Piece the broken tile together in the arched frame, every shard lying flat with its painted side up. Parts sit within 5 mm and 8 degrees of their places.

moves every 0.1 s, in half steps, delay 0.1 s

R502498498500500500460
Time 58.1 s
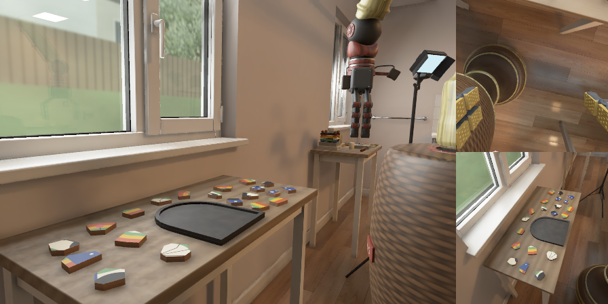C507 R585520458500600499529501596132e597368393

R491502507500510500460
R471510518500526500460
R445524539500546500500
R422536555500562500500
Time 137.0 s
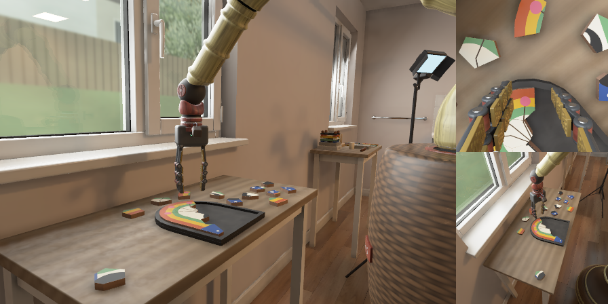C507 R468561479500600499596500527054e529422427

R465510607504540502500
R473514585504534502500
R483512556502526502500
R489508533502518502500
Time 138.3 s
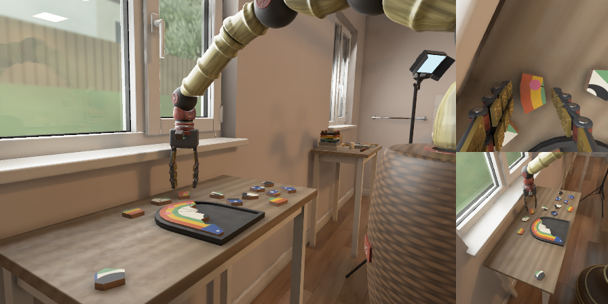C507 R461565500500600500600500500054e526438438

R501494494
R501494494
hold
hold
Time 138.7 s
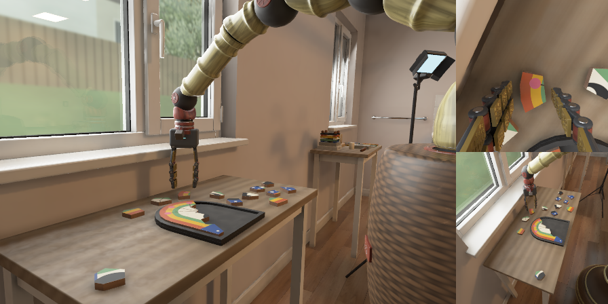C507 R461565500500600500600500500054e526438438

hold
R502508498
R502518498
R504524498
R502518500
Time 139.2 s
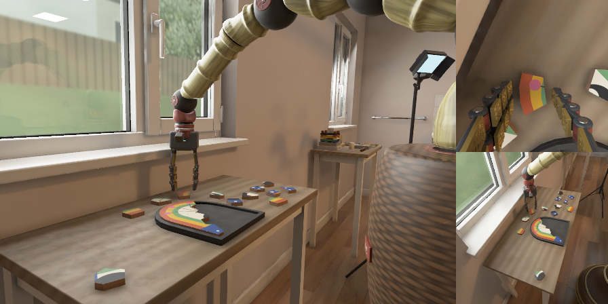C507 R461568500500600500600500500054e526440438

R502512498
R502504498500500500480
R502498498
R502498498
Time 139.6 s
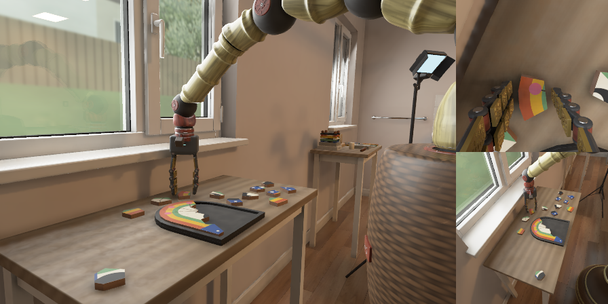C507 R461571500500600500600500500054e526442438

hold
hold
hold
hold
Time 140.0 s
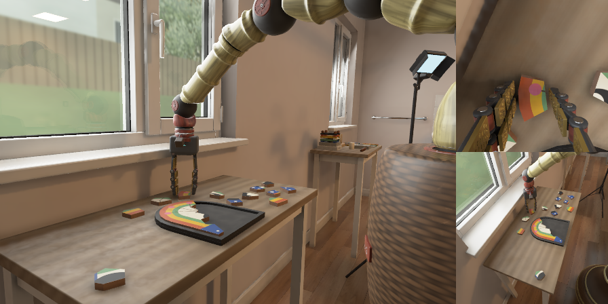C507 R461571500500600500600500500043e526442439

hold
hold
R502496498500500500494
hold
hold
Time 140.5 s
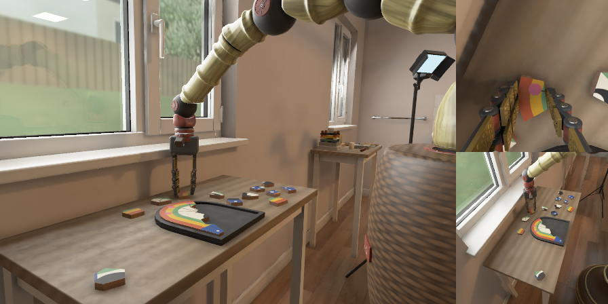C507 R461571500500600499600500500038e525443439

hold
R503480494502504500500
R505464492502508500500
R509448483500520500500
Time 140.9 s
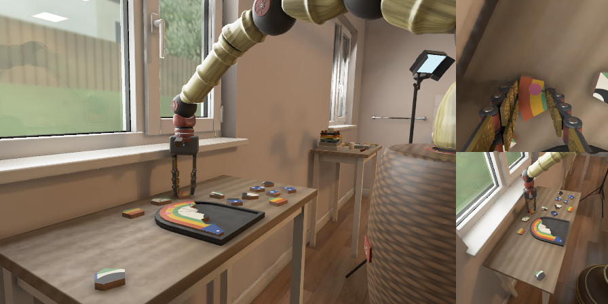C507 R461571500500600500600500499038e526442438

R518448472498536500500
R527458458500558500500
R535472443500576500500
R541486434500584500500
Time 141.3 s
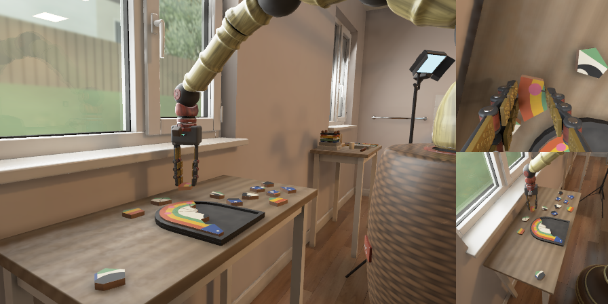C507 R465561494500600500595500468038e529427433

R541492434500588500500
R541496434498588500500
R541498434498588500500
R541496436498588500500
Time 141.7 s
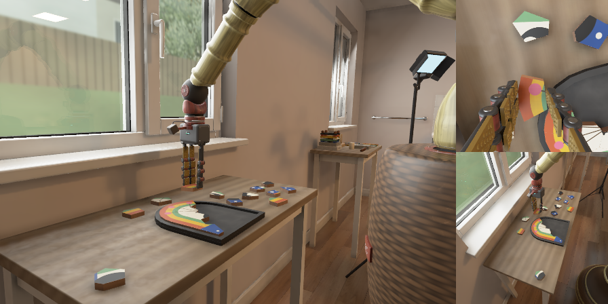C507 R472560483500600501565501424038e532420429

R541498436500586500500
R533504445500578500500
R528512453500568500500
R519514468498552500500
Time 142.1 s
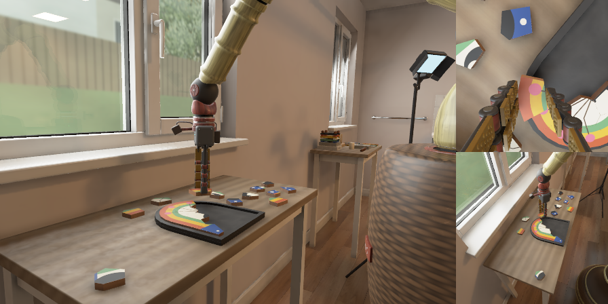C507 R480561471500600501512501401038e535413423

R512510481498536500500
R505502492500518500500
hold
hold
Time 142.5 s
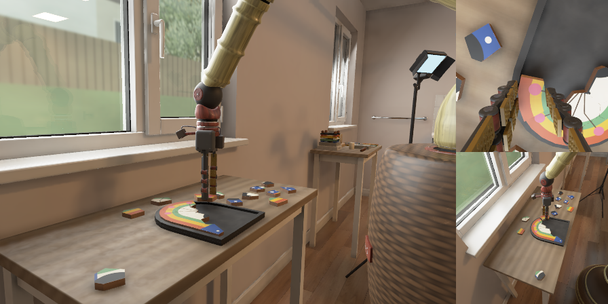C507 R482564466500600500485500401038e535412422

hold
R502502498
R502510498
R502518498
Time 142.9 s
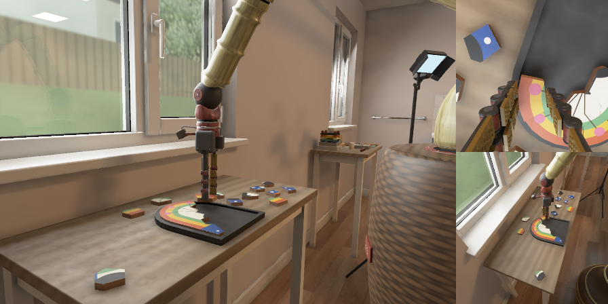C507 R482564466500600500485500401038e535412422

R500518498
R498514500
R496508504
R496502504
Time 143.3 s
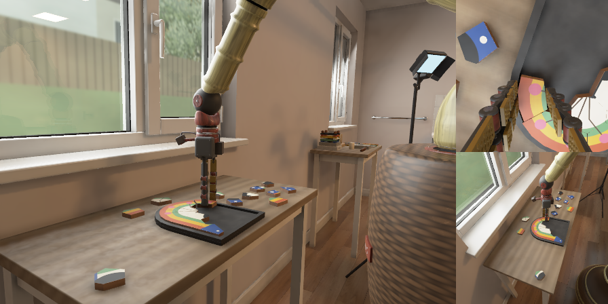C507 R482568467500600500485500401038e533415423

R498498502
hold
hold
hold
hold
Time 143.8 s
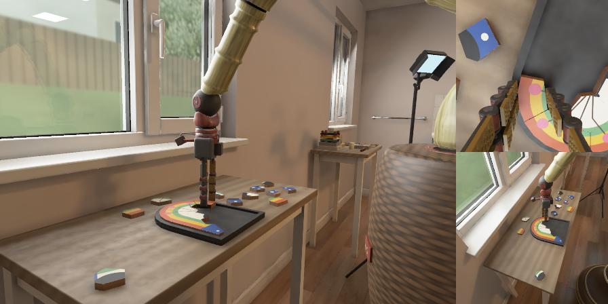C507 R481569467500600500485500401038e533416424

hold
R500498498
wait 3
R502498498500500500510
R502498498500500500507
hold
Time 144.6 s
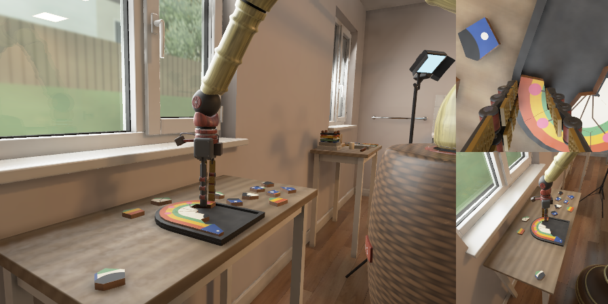C507 R481569467500600500485500401038e533417424

hold
hold
hold
hold
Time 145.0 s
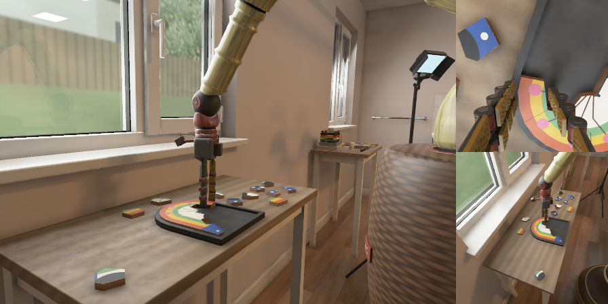C507 R481569467500600500485500401045e533417424

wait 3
R502482496500496500500
R499468492500494500522
R492454475500490500500
R486452451500484500500
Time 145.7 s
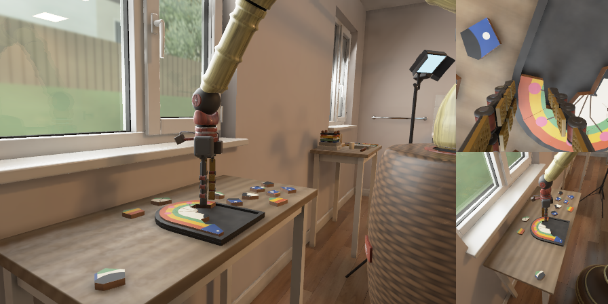C507 R481566467500600500487500401045e533415423

R475464418500474500500
R465480393500464500500
R462496379500460500500
R462498379500458500500
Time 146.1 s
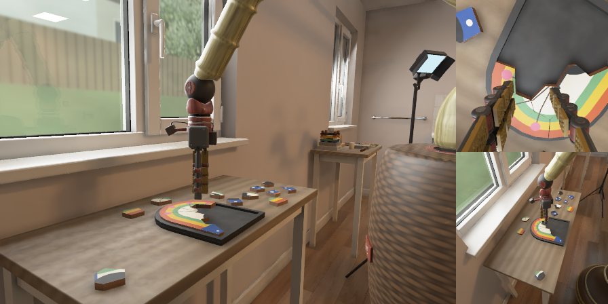C507 R475560450500600500508500400057e531408410

R462496381500458500500
R464496381498458500500
R462496381498458500500
R462496383498458500500
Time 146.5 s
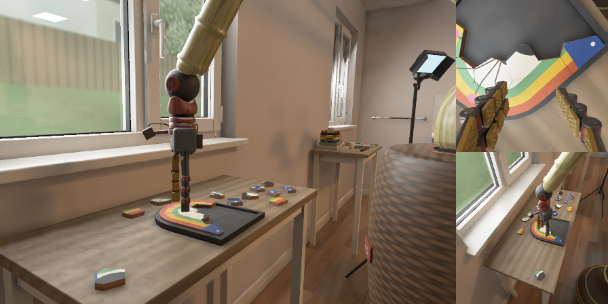C507 R468560429500600501532501405067e527406400

R460498381498458500500
R462498383498460500500
R462498383498460500500
R462496383498458502500
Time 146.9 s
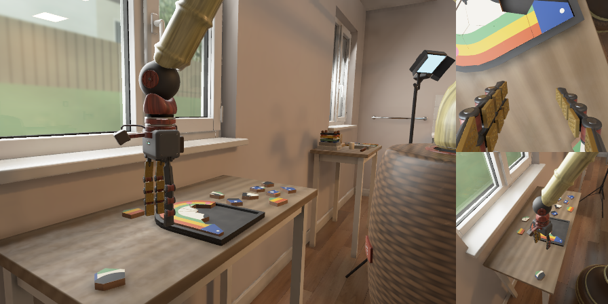C507 R459560402501600501561501421067e522406384

R462502383498458502500
R462506387498460500500
R467514400498464500500
R473516420498468500500
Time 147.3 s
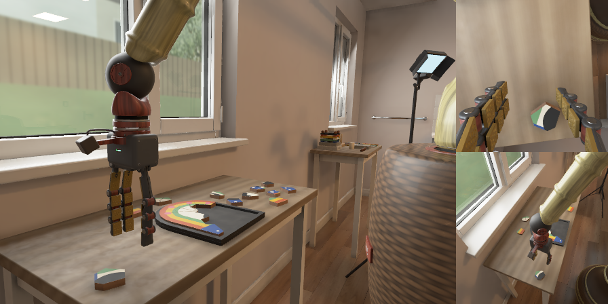C507 R452561378500600501581500442067e517409371

R483516447498476500500
R489510469498484500500
R497504486498492502500
hold
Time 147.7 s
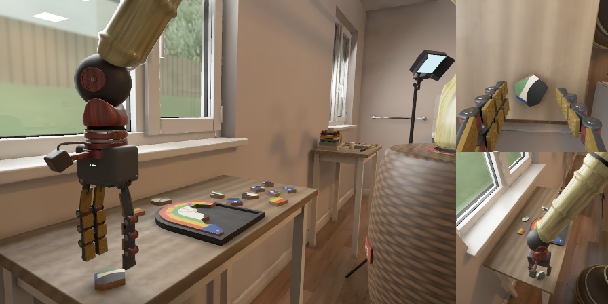C507 R448565368501600501589500455067e515412366

hold
hold
hold
hold
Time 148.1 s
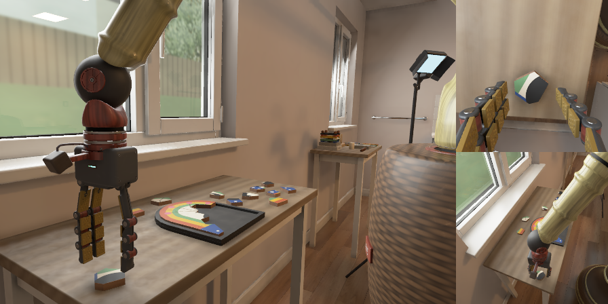C507 R448565367500600500589500455067e515412366

R502496502
R502496504
R503496506
hold
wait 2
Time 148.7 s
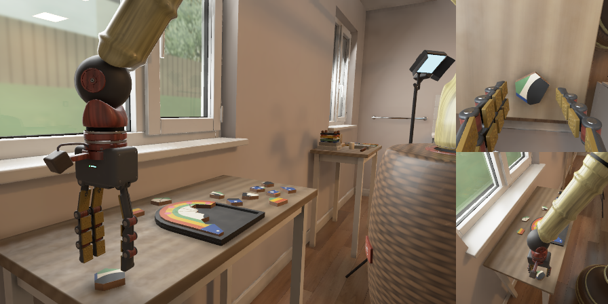C507 R448565368500600500589500455067e515412367

R502508500
R502520502
R502524502
R502520502
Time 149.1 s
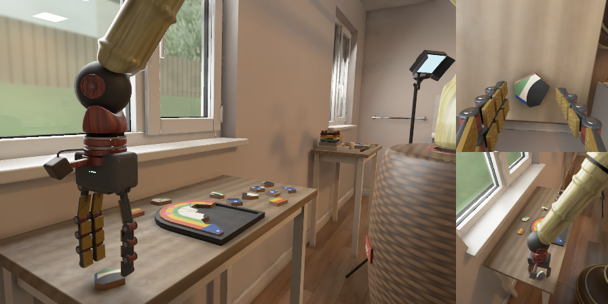C507 R448568368500600500589500455067e514413367

R502510502
R504506502500500500481
hold
R502500500
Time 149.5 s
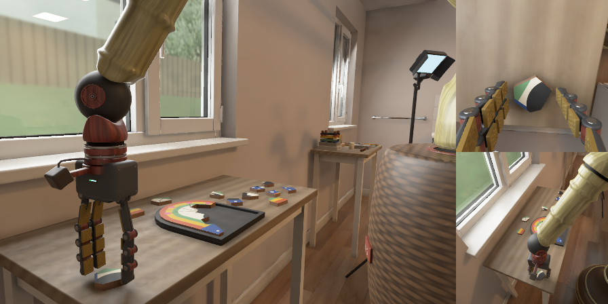C507 R448571368500600500589500455067e513416367

hold
hold
hold
hold
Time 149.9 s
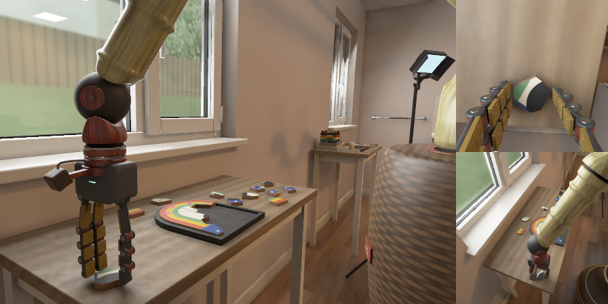C507 R448571368500600500589500455054e512416367

hold
hold
R502496502500500500494
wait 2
R504480502500496502500
R507464507500492502500
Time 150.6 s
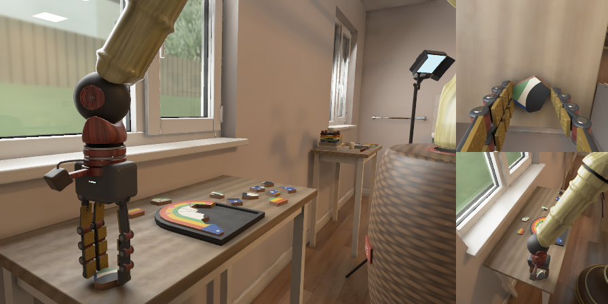C507 R448571368500600500589500455053e513416367

R516450521500480500500
R529450540500464498500
R546458566500442498500
R560470587500424498500
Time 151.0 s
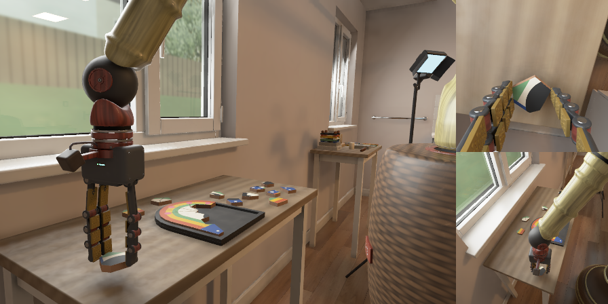C507 R451562373499600500596501473052e519407371

R567484599500414498500
R567490601500410500500
R567496599502410500500
R566498597502410500500
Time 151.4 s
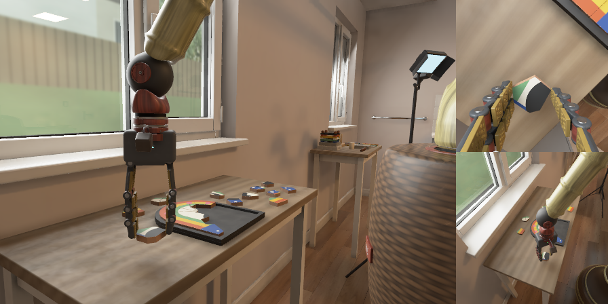C507 R462559390499600499597501524052e524403380

R566498597502410498500
R567498599502410498500
R567500601502410498500
R564502597502412500500
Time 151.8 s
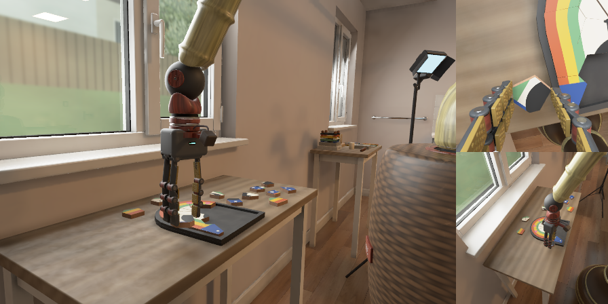C507 R475559410500600499565501576052e530401391

R557508583502418500500
R546514568502428500500
R530516548502446500500
R518512529502464500500
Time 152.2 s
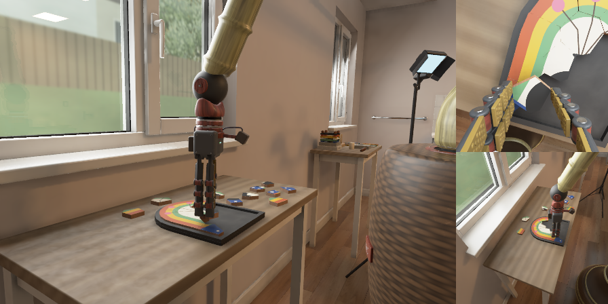C507 R487562427500600499514501599052e535401402

R509504511
R504500502502494500500
hold
hold
